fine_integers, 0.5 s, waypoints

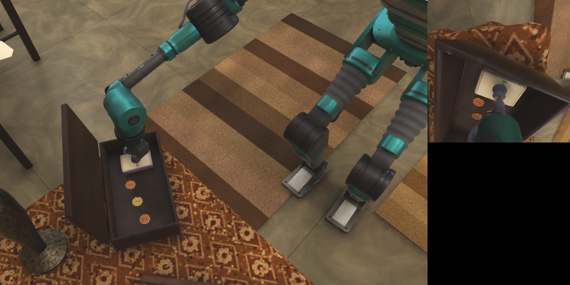R 556 -349 23, 8 -2 -100, -99 -11 -8, 0. Camera 766 141 783, -42 -41 -81, -70 71 0
55590,-34898,2322,-23115,20664,-1146,0

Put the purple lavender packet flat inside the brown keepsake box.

55589,-34911,2092,-23171,20709,-1289,4000
